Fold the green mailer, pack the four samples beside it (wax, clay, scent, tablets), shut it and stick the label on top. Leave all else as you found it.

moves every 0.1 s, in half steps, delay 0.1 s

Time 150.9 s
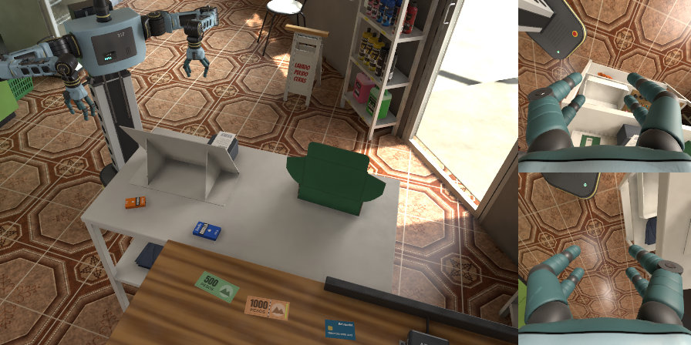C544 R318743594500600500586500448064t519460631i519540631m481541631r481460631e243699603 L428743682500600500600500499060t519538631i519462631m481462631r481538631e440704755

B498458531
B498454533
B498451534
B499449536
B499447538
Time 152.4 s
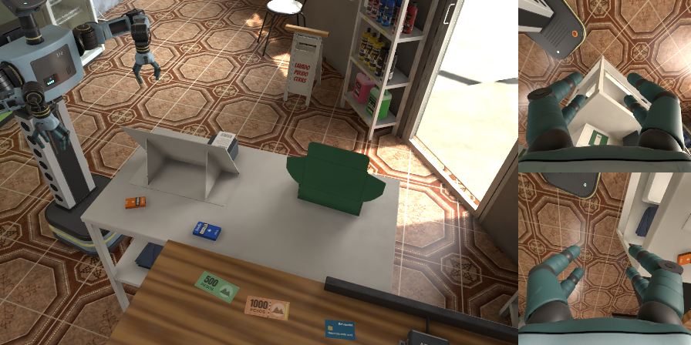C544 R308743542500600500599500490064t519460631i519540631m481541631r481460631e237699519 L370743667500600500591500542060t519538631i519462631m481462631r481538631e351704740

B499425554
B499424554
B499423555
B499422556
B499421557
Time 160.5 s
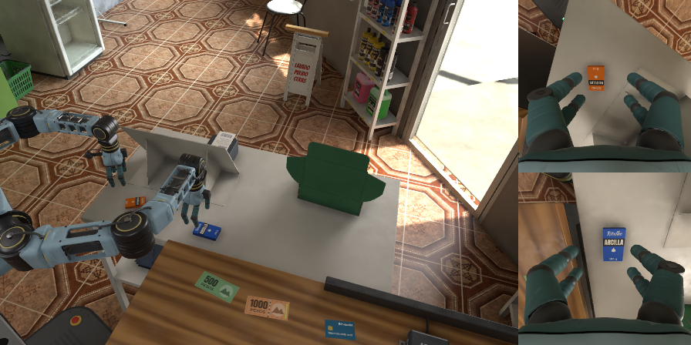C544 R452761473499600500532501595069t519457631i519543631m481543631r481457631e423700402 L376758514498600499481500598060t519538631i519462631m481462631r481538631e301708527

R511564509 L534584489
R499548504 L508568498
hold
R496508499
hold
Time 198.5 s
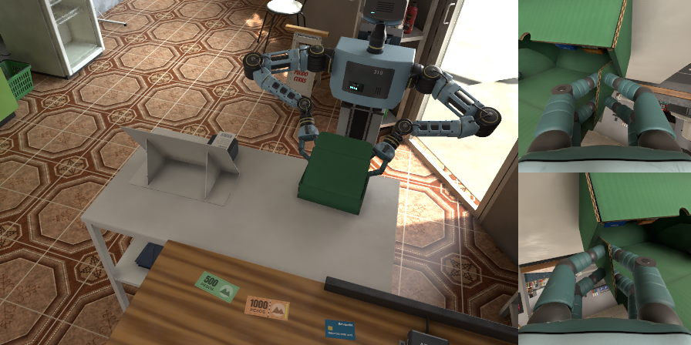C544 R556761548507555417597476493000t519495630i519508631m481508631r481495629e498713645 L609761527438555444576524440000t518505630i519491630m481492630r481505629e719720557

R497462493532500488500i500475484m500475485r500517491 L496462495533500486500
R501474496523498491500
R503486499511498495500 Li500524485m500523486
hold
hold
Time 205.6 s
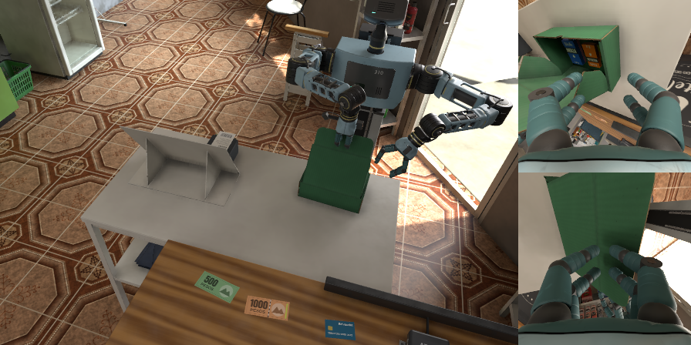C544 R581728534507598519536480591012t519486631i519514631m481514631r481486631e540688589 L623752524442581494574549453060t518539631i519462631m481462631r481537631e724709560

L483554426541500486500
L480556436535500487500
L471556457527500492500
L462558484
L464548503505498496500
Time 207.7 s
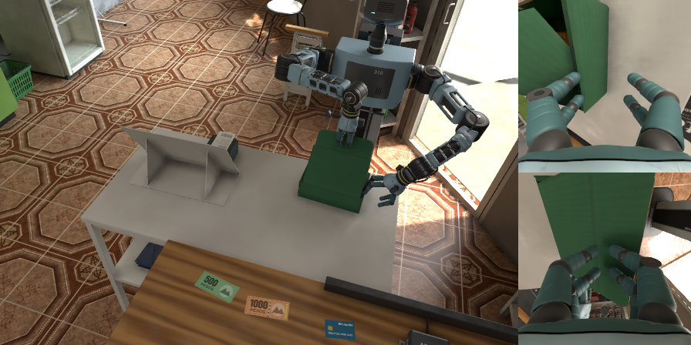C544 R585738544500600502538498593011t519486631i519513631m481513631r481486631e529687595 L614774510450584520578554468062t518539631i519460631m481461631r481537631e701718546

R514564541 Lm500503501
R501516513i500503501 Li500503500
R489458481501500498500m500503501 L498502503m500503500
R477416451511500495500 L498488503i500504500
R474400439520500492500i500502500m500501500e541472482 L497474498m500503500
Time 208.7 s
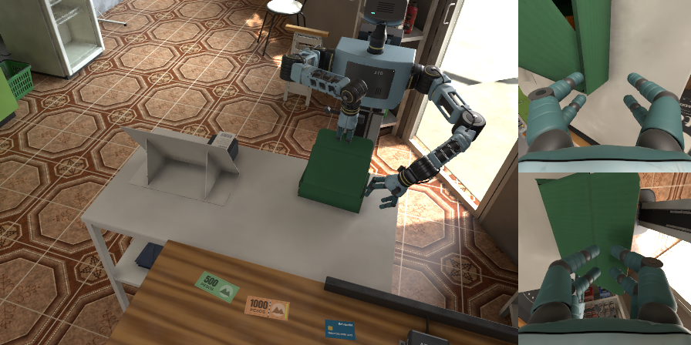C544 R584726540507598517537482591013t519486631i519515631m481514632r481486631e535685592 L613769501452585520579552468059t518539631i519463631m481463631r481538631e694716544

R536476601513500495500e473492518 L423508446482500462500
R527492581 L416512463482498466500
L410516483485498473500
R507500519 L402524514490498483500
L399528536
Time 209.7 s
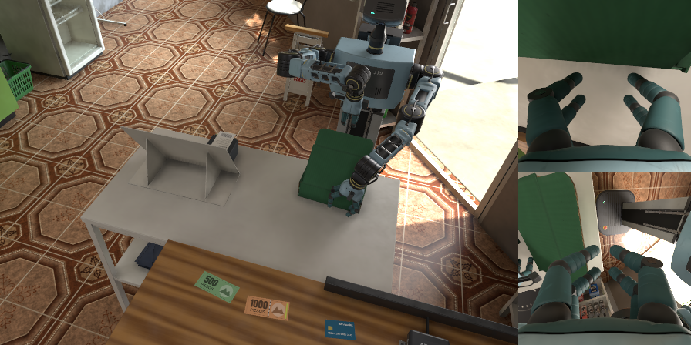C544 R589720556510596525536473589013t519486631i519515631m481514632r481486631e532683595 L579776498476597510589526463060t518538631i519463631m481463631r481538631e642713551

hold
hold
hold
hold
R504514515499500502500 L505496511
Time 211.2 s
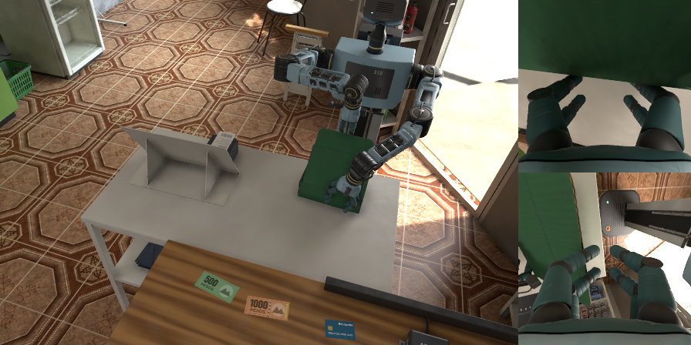C544 R589730556509597523536475590012t519486631i519515631m481514632r481486631e529688595 L578776502476597510589526463060t518538631i519463631m481463631r481538631e650713547

hold
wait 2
L505498503
R501500503
hold
hold
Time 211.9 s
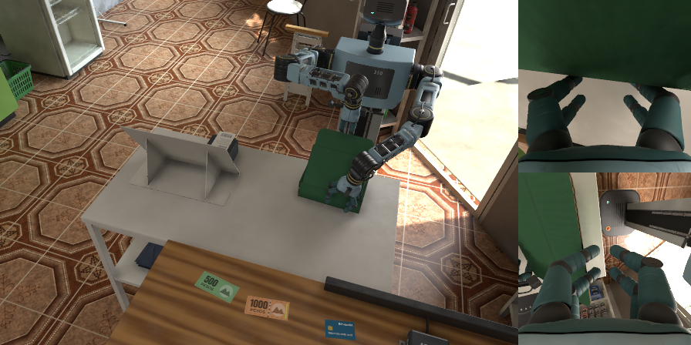C544 R589730556509597523536475590012t519486631i519515631m481514632r481486631e529688595 L579776502476597510589526463060t518538631i519463631m481463631r481538631e650713546

hold
R505512511497500501500
R508522520493500503500e491500506
R509534526491500503500r500499500e487502508
R510538524489500505500
R508540520489500505500
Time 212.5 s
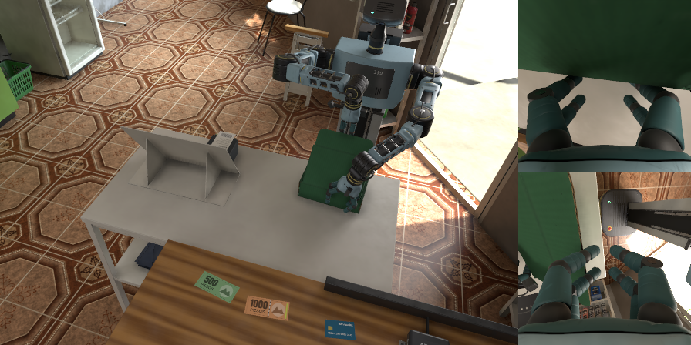C544 R590733558508598520536478591012t519486631i519515631m481514632r481487631e528688596 L579776502476597510589526463060t518538631i519463631m481463631r481538631e650713546

R504540515489500505500
R503540507491500503500t499498501r500497501
R500538500492500504500t499496501 Lt500499500
R499538494491500503500r500494502 Li500499500
R497540491489500505500t500492502r500492502
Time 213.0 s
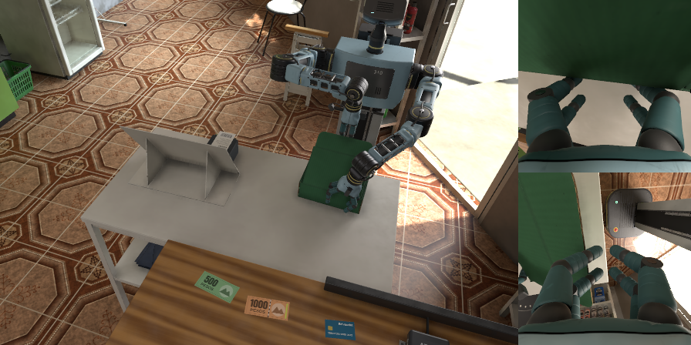C544 R591740562505599513537486592008t518491630i519515631m481514632r481491629e526689597 L579775502476597510589526463060t518539631i519463631m481463631r481538631e650713547

R496546488485500504500t500490503r500489503 Lt501499500
R496556485481500507500t500487505r500486505
R492566480474500509500t500484506r500483506e497508501
R493570478469500513500t500486504r500485504 L500500507500500500500
R488568471466500515500r500489503 Li500498501
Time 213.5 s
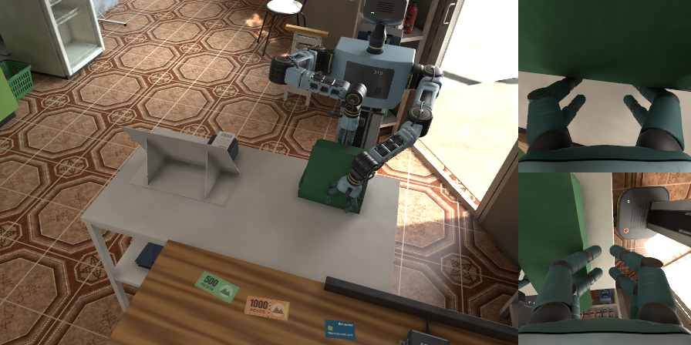C544 R591749559501600501537499593012t518486631i519515631m481514632r481487631e525691597 L579776501476597510589526464060t519539631i519463631m481463631r481538631e649713547

R484564460464500514500 Lt500499500
R479556452464498514500t500498500r500495501
R481542456468498512500t500502499i500499500m500498499r500501499 Li500498500
R497506493484500506500t500510496i500492497m500491496r500512495
R516470537500500500500t500516495i500484494m500484493r500521492 Lt500499500
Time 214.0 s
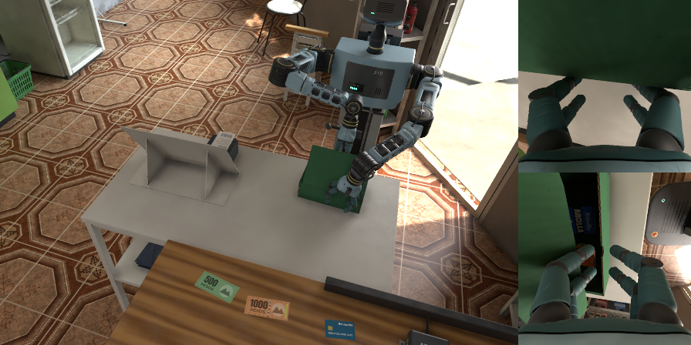C544 R587762551491597477536525590019t519479633i519514631m481514631r481480633e525693596 L579776502476597510589526464060t519538631i519462632m481463631r481538631e650714547

R527432564512500496500t500519492i500478489m500478488r500526488
R526408566516500494500m500483491
R517394543520500492500t500493504i500510504m500510504r500492504e497460515
R509394523524500490500t500492504m500510504r500490504e498464513
R504420508521500490500t500494503m500509503r500492503
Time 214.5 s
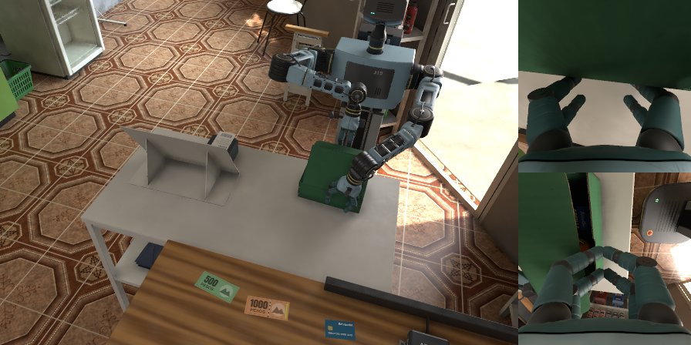C544 R591750559492598481537520591000t519492628i519504627m481505628r481493628e525688598 L579776502476597510589526464060t519538631i519461631m481463631r481538631e650714546

R502454504r500496501 Li500500499
hold
Lt500501500
hold
hold
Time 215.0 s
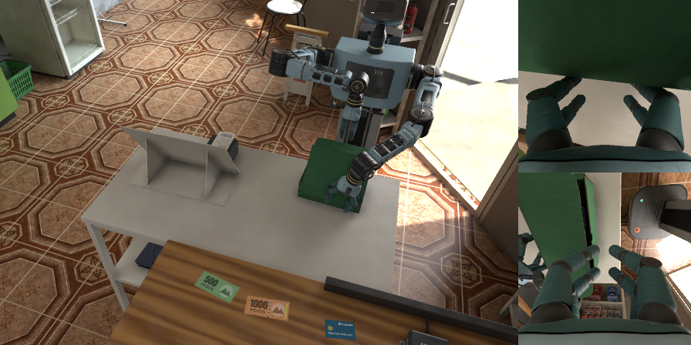C544 R591740560497599490537510592011t519486631i519514631m481514631r481486631e525685599 L579776502476597510589526464060t519538631i519461631m481463631r481538631e650713547

R484486463509498497500t500489500i500512500m500511500r500489500 Li500501501
R468474426519498493500t500486500i500514500m500514500r500486500
R454472392526498491500r500488500
R452486386526498491500
R464510411522500493500i500503500e540524466
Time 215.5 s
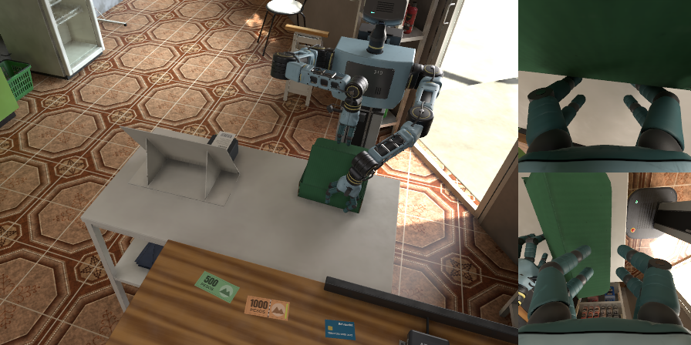C544 R586737549500600501537499593037t519473632i519526631m481526631r481474631e526686597 L579776502476597510589526464060t519538631i519462631m481463631r481538631e650713547

R478532447516500494500e528524476
R493538481498500499500
R501534503481500507500
R504526512467500514500
R504522515460500516500
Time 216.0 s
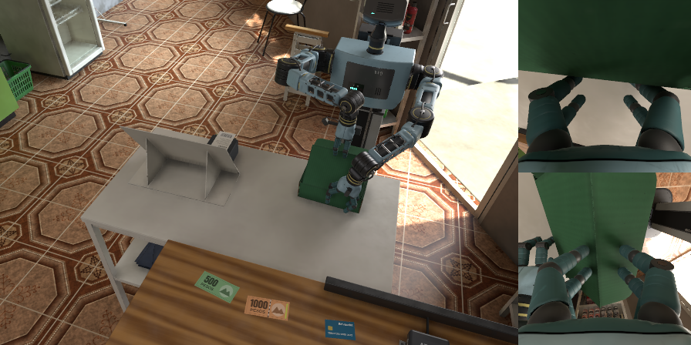C544 R583742540501600504536496593039t519472632i519528631m481528631r481472631e530690593 L579776502476597510589526464060t519538631i519462631m481463631r481538631e650713546

R504522515457500517500
R504522515457500517500
R504526512457500517500
R503532509457500517500e494488508
R502540504460500516500
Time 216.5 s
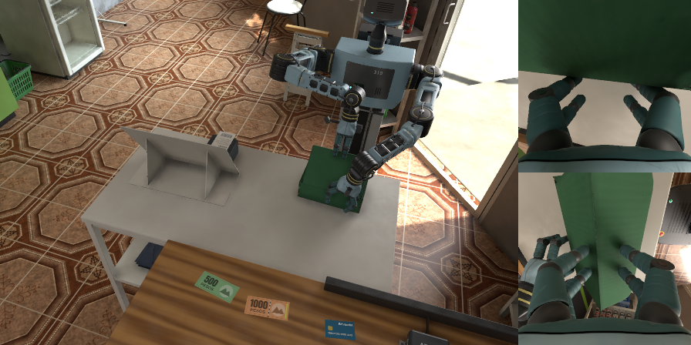C544 R583747541489596474535528589040t519472632i519528631m481529631r481472631e526688597 L579776502476597510589526464060t519538631i519462631m481463631r481538631e650714546

R502546501464498514500
R502554501471498512500 Li500499499
R502560504478498507500
R505562511484500506500
R508560517489500505500
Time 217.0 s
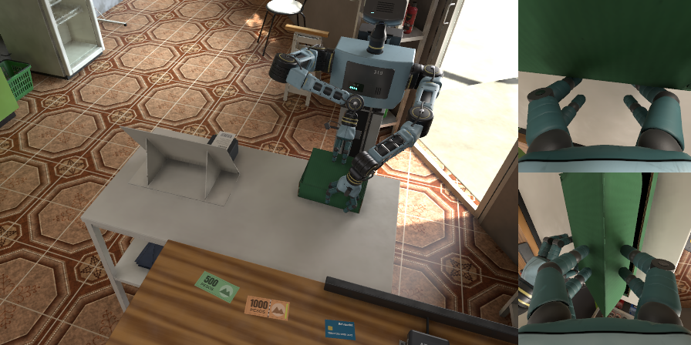C544 R583757542482587454531550581041t519472632i519529631m481529631r481472631e526689597 L579776502476597510589526464060t519538631i519462631m481463631r481538631e650713547

R506544516493500503500m500498501
Lt500499500
Rt500501499i500497499m500496500
Ri500496499
Rm500495499r500502500
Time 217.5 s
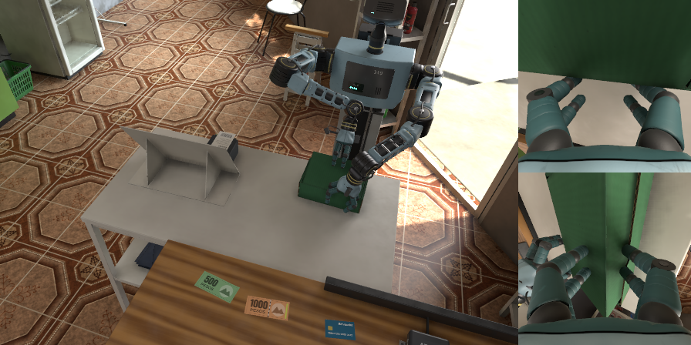C544 R584763544481584450530554579044t519470631i519530631m481531632r481470631e527692595 L579776502476597510589526464059t519538631i519462631m481463631r481538631e650713547

Rt500504499i500493499m500492498r500507499 Li500499501
R501500503508500498500t500507499i500491498m500489497r500510498 Lt499500500
R501496506522502493500m500490498
R503494509532502488500
R504490512540502484500m500494499
R505494513543500483500 Lt501500500
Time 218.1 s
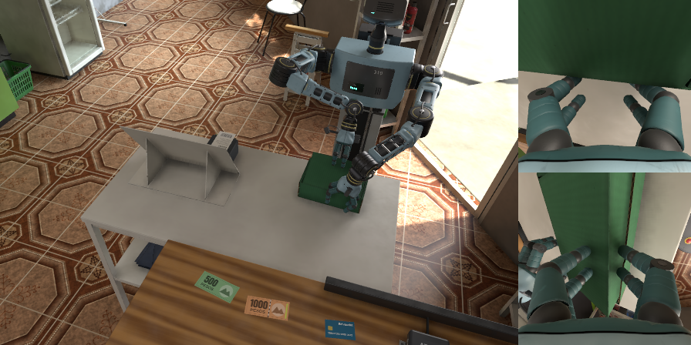C544 R584763545484590460533543584034t519474630i519524630m481525631r481474630e526692596 L579776502476597510589526464060t518538631i519461631m481463631r481538631e650713547

R508502517544500481500t500505499i500495499m500495499r500508498
R508512517540500484500i500495500m500495499r500507499 Li500501500
R507522514531500487500t500499500i500500501m500501500r500502500
R505530511521500490500t500497501i500503501m500503501r500499501e504518493
R504536508513500495500t500493502i500509502m500509502r500493502
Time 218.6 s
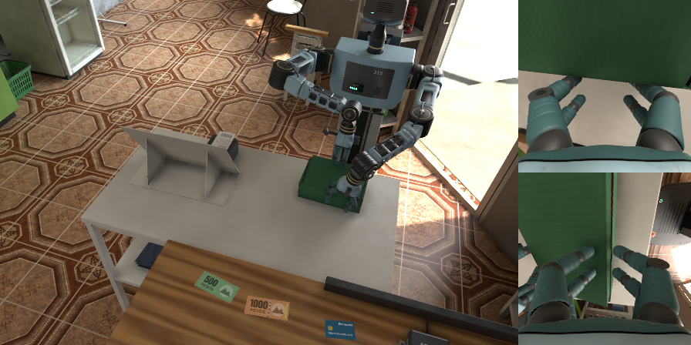C544 R586765548494599485536516592025t519478630i519519630m481520630r481478630e525695596 L579776502476597510589526464060t519538631i519462632m481463631r481538631e650713546

R503532507509500497500t500495501r500492501
Ri500506501r500492501
Rr500493501
Rt500499500m500501500r500494501
hold
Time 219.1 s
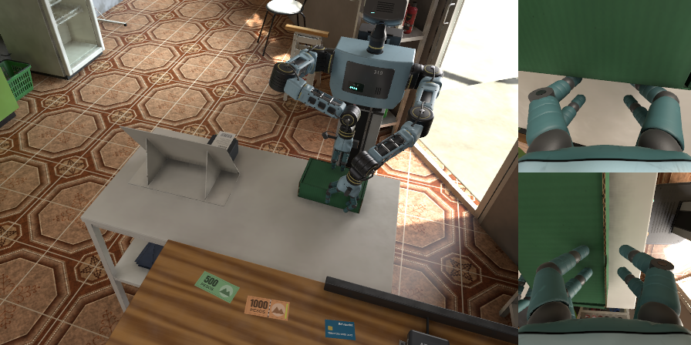C544 R586769549496599490536511593040t519472631i519528631m481528631r481473631e526697595 L579776502476597510589526464060t519538631i519462632m481463631r481538631e650713547

Li500500499
Rr500494501
hold
R496498502500500500500t500504501i500495500m500495500r500501501 L504496498t500494500i500506500m500506500r500494500
R482462509499500502500r500503501 L511480483t500488500i500512500m500512500r500488500
R459424521494498501500t500505500r500504500 L522458467t500488500i500512500m500512500r500488500
R416422532485496504500t500507498i500490497m500489497r500511497 L536426464t500488500i500512500m500512500r500488500
R374448541476494508500t500502500i500499500m500499500r500502500 L552402472t500488500i500512500m500513500r500488500
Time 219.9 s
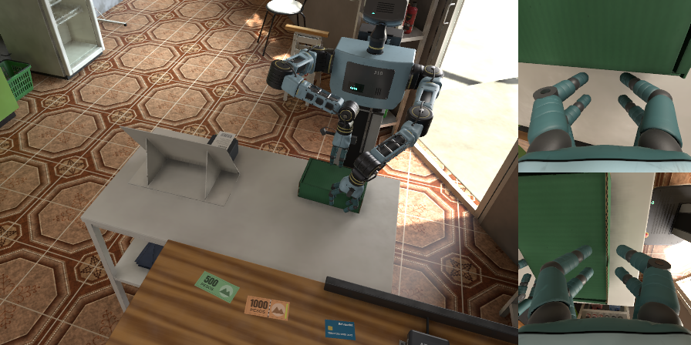C544 R582762550496599488536512593031t518476631i519523631m481523631r481475631e523695597 L581772498476597510589526464038t519527631i519472631m481473631r481528631e649712547

R343478544468492512500m500501500e392496639 L579398483501498506500t500489500i500512500m500512500r500488500e597454467
R330492545465492513500e397510664 L607410488504496515500t500494500i500505500m500506500r500494500e641464462
R328496544462492513500t500499500e411526683 L640440488509492526500t500496500i500505500m500505500r500495500e683490468
R331496543462492513500e431538699 L665470488514490536500t500494498i500508498m500510497r500491497e695516493
R331498543462492513500i500501500 L678492487517490543500t500484493i500523490m500524489r500476489e690532512
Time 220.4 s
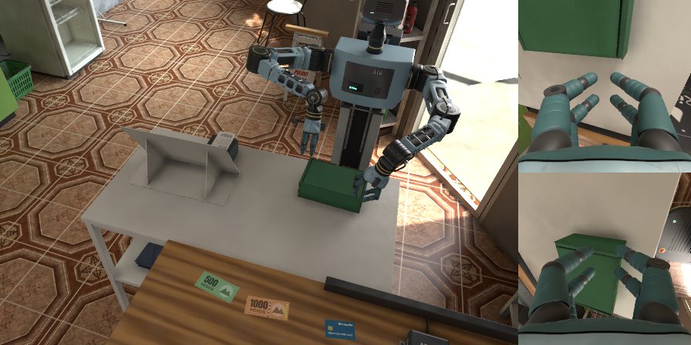C544 R550758558491593466529535589029t518477631i519522631m481522631r481477631e503695625 L599755494467594511588535467015t519515631i519483631m481485631r481516631e669705541

R330498545464490514500 L682502487518490546500t500501500i500501500m500499500r500499500e675538533
R328498544464492514500 L682504487516490547500t500505502m500493502r500506502e653538545
R326498544464492514500 L673504486516488544500m500492503e623532546
R324500543462492513500 L625504490510492531500
R332500542464492514500 L569502494r500502501
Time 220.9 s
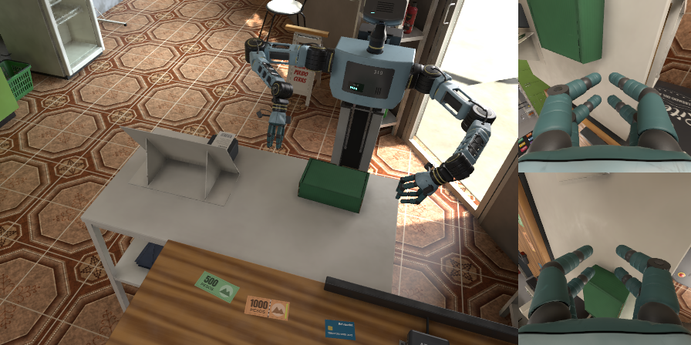C544 R516757565487581442520559578030t518477631i519523631m481523631r481477631e499706666 L634755491439577517574563479010t519513631i519487630m481487631r481513630e705711547

R377500533473496511500
hold
R474498509
hold
hold
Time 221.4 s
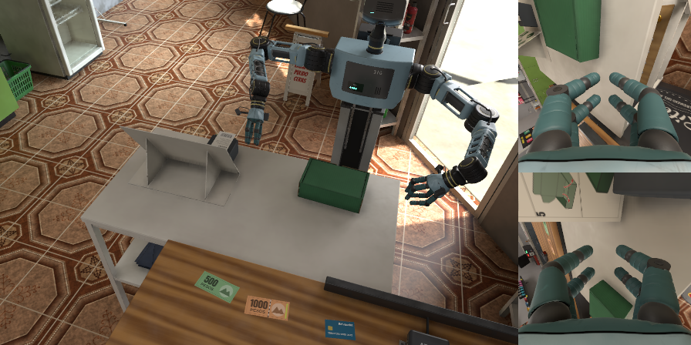C544 R497757569485571431515570570030t518477631i519523631m481523631r481477631e506712683 L639755491435574517572567480011t519514631i519486631m481486631r481514631e710713550

L502498504
hold
hold
B498497498
B491487493
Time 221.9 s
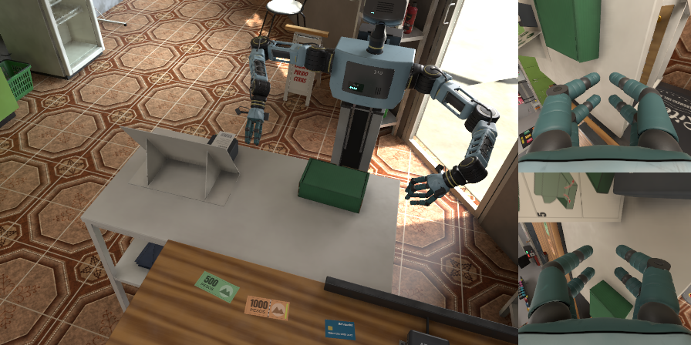C544 R497757569485571431515570569030t518477631i519523631m481523631r481477631e506712684 L639755491436574517572567480011t519514631i519486631m481486631r481514631e710713550

B482473486
B474461479
B470455475
B469455475
B472459478
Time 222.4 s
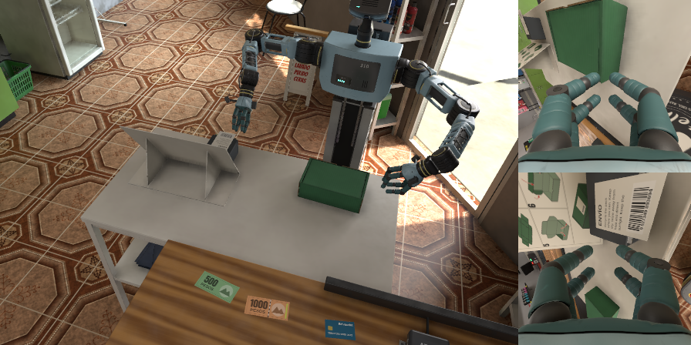C544 R480757595481571432519571568030t518477631i519523631m481523631r481477631e499712704 L617754507437575521570567475011t519514631i519486631m481486631r481514631e695713559

R507498493 B479469484
B489483491
hold
hold
hold
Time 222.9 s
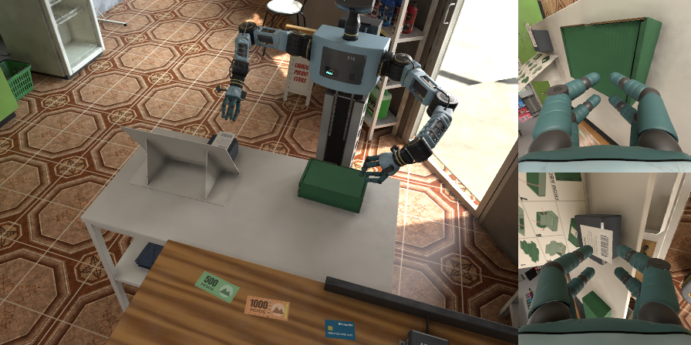C544 R471757611478571433522570567030t518477631i519523631m481523631r481477631e492712723 L604755518438575524569567473011t519514631i519486631m481486631r481514631e681713569

hold
hold
hold
hold
hold
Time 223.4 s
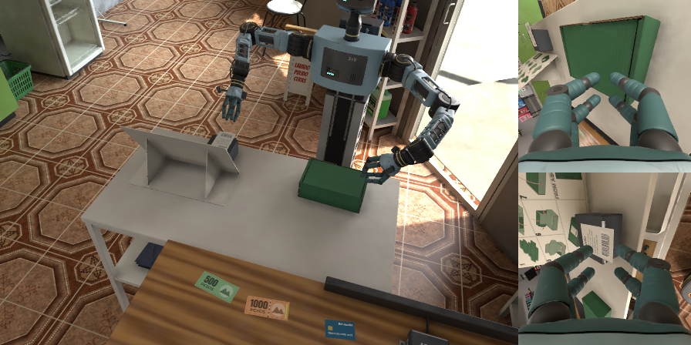C544 R471757610478571433522570567030t518477631i519523631m481523631r481477631e492712723 L605755518438575524569567473011t519514631i519486631m481486631r481514631e681713569

hold
hold
hold
R501524498
R501548491500498500500
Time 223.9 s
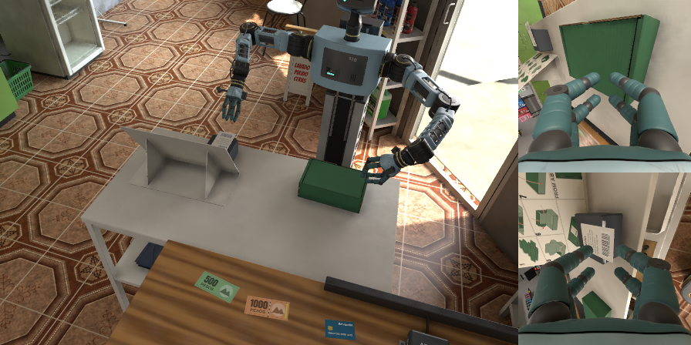C544 R471757610478571433522570568030t518477631i519523631m481523631r481477631e492712723 L605755518438574524569567473011t519514631i519486631m481486631r481514631e681713569

R500568486
R500570483498496499500
R495552475
R492530466
R487512458
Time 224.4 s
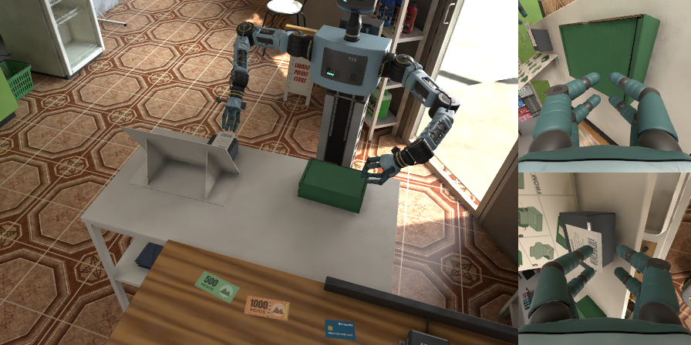C544 R471769606480571432521571567030t518477631i519523631m481523631r481477631e489710718 L605755518438574524569567473011t519514631i519486631m481486631r481514631e681713569

R489504456
R491500467
hold
hold
hold
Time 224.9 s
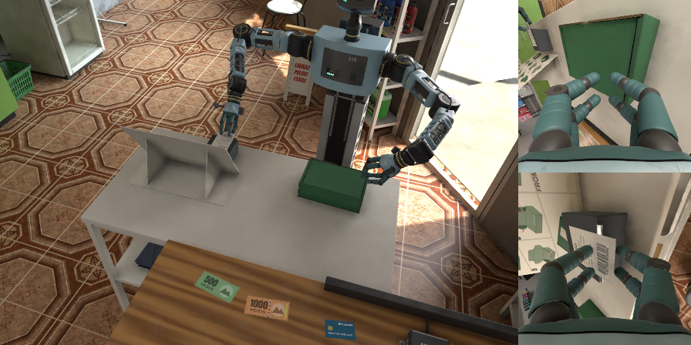C544 R469770599480571432521571568030t518477631i519523631m481523631r481477631e485709710 L605755518438574524569567473011t519514631i519486631m481486631r481514631e681713569

hold
hold
Rt500505500i500495500m500495500r500506500
hold
Rt500505500i500495500
Rt500505500i500495500m500495500r500506500
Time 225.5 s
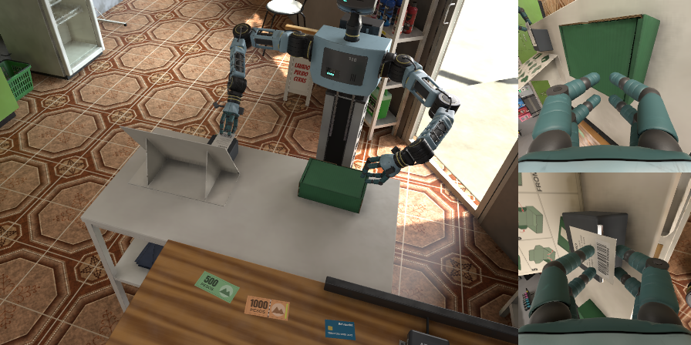C544 R469770599480571432521571567024t518480631i519520631m481520631r481480631e485709710 L605755518438574524569567473011t519514631i519486631m481486631r481514631e681713569

Rt500505500i500495500m500496500r500506500
Rt500505500i500495500m500496500r500506500
Rt500505500i500495500m500495500r500506500
Rt500505500i500495500r500506500
Rt500505500i500495500m500496500r500506500
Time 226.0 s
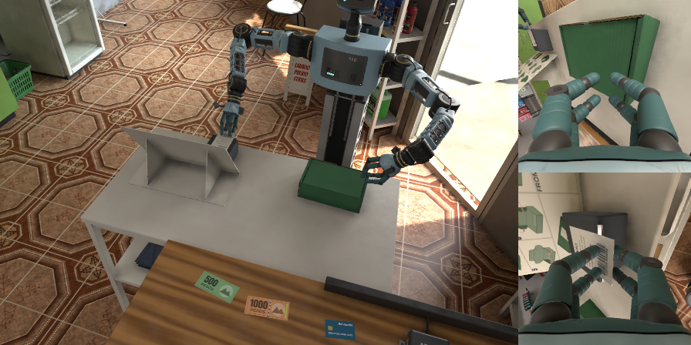C544 R469770599480571432521571567010t518487631i519514631m481514631r481488631e485709710 L605755518438574524569567473011t519514631i519486631m481486631r481514631e681713569

Rt500505500i500495500m500495500r500506500
Ri500497500r500501499
Rt500502499i500498499m500499499r500504498
Rt500507496i500489495m500491495r500513494
Rt500513493i500481490m500482491r500521489
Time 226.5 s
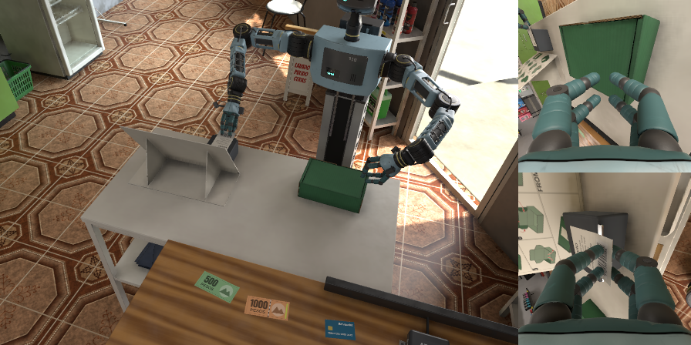C544 R469770599480571432521571567002t518492632i519510632m481510631r481491632e485709710 L605755518438574524569567473011t519514631i519486631m481486631r481514631e681713569

Rt500516492i500477487m500478488r500525486
Rt500514493i500479488
R502496504m500481490r500524486
R501484506
R503468507
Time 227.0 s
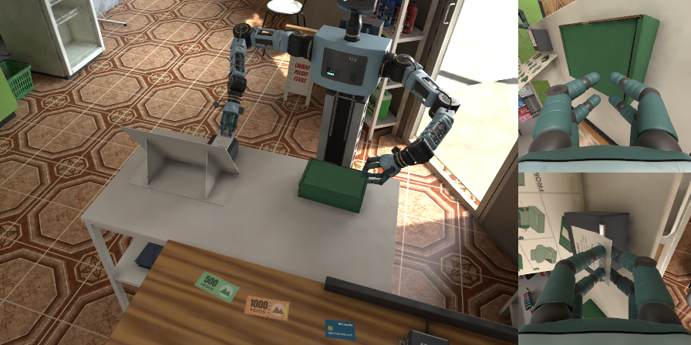C544 R468769599480570432521571567000t518494630i519507630m481507630r481494631e485709710 L605755518438574524569567473011t519514631i519486631m481486631r481514631e681713569

R502454508
R503440509
R503432507i500483490
R502424501
R499414497
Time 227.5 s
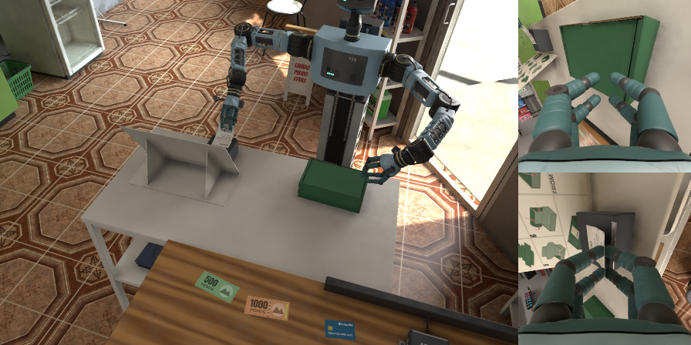C544 R469761600480571432521571567000t518494630i519505629m481506629r481495630e486708712 L605755518438574524569567473011t519514631i519486631m481486631r481514631e681713569

R499404497
R501396498
R503410499
R502442501
hold
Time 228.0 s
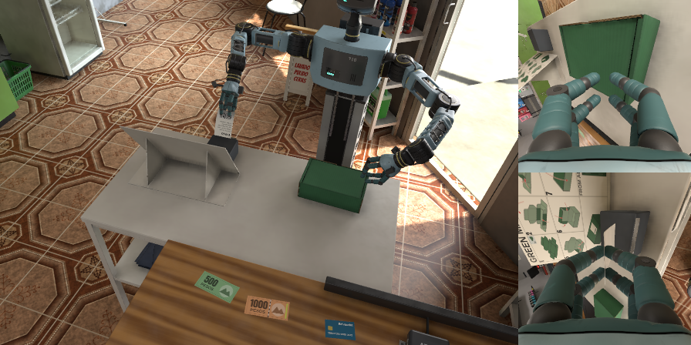C544 R469742599480571432521571567000t518494630i519505629m481506629r481495630e486707713 L605755518438574524569567473011t519514631i519486631m481486631r481514631e681713569

hold
hold
R502498501
hold
hold
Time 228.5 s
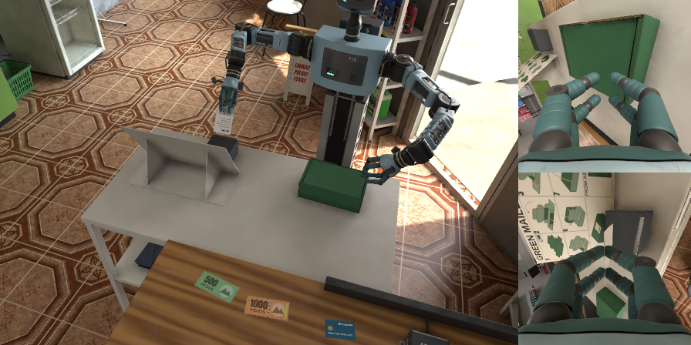C544 R468739599480571432521571568000t518494630i519505629m481506629r481495630e486707713 L605755518438574524569567473011t519514631i519486631m481486631r481514631e681713569

hold
R503500499
hold
hold
hold
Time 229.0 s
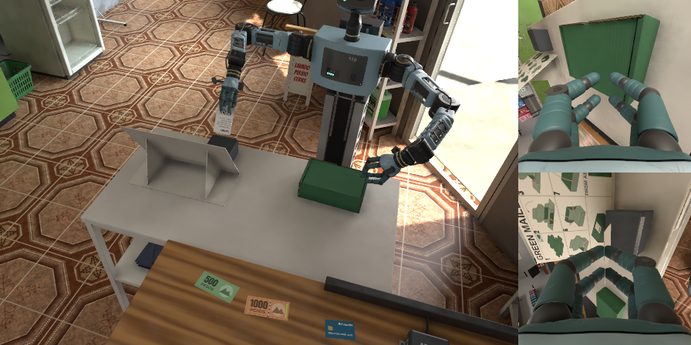C544 R469739599480571432521571568000t518494630i519505629m481506629r481495630e486707712 L605755518438574524569567473011t519514631i519486631m481486631r481514631e681713569

R547498474500502500500
R593498444
R633498421e467464406 Le498500496
R646500412499502502500
R647498411499502502500
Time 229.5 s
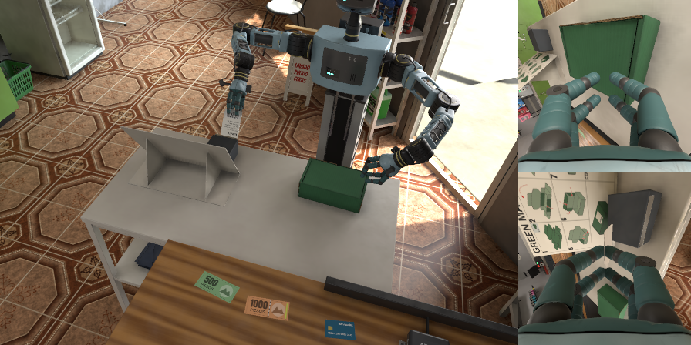C544 R480739592479571433522570567000t518494630i519505629m481506629r481495630e483705705 L605755518438575524569567473011t519514631i519486631m481486631r481514631e681713569

R647500413
R647500413500502500500
R647500413
R648500412498502499500e538458328
R648498412498502499500e558462332
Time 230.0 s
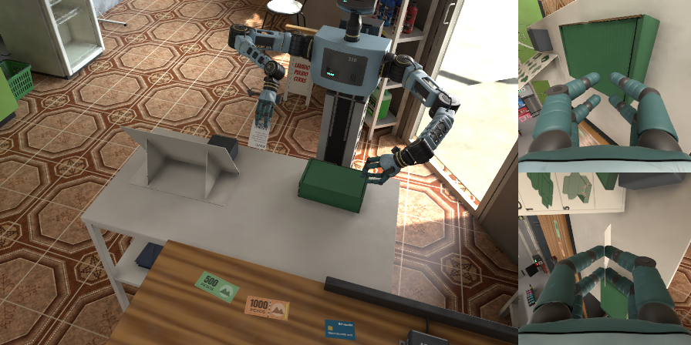C544 R509739574477571433522571567000t518494630i519505629m481506629r481495630e481695675 L605755518438575524569567473011t519514631i519486631m481486631r481514631e681713569

R650500413498502499500e573472337
R647500413498502499500e588482347
R647498413498502499500t500513493i500483491m500483491r500523486e603490357
R647500413e613496371
R647498413498502499500
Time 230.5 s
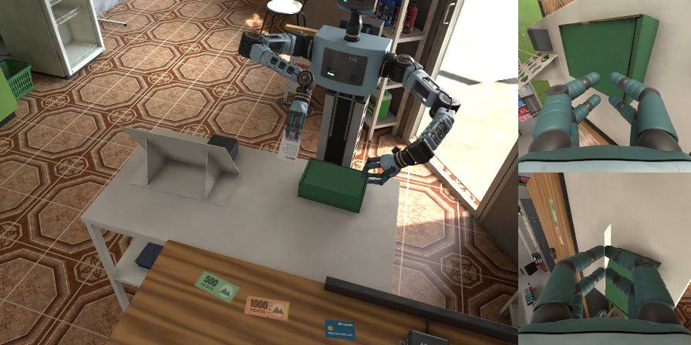C544 R539739555476571434524571567000t518494630i519505629m481506629r481495630e496689642 L605755517438574524569567473011t519514631i519486631m481486631r481514631e682712569

R647498413
R645498414498502499500
R637502418
R600520442
R554536469
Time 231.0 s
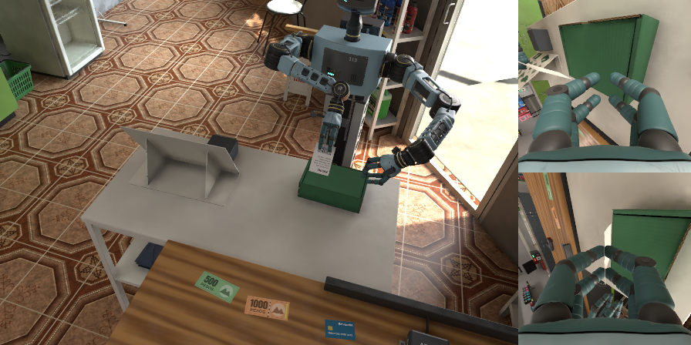C544 R569740537475571434525570566000t518494630i519505629m481506629r481495630e524691621 L605755517438574524569567473011t519514631i519486631m481486631r481514631e682712569

R517536490
hold
R496508502
hold
hold
